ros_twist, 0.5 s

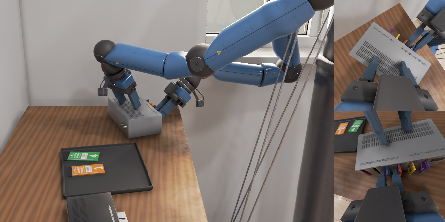R 434 -146 39, 69 26 -68, 34 -94 -1, 20. L 537 -142 87, -32 -33 -89, -72 69 0, 60. Camera 525 1318 660, -7 -92 -38, -100 7 3

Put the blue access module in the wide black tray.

right_twist: {linear: {x: 0.002, y: 0.001, z: 0.000}, angular: {x: 0.00, y: 0.00, z: 0.00}}
right_gripper: {position: 0.000}
left_twist: {linear: {x: 0.000, y: 0.000, z: 0.000}, angular: {x: 0.00, y: 0.00, z: 0.00}}
left_gripper: {position: 0.060}
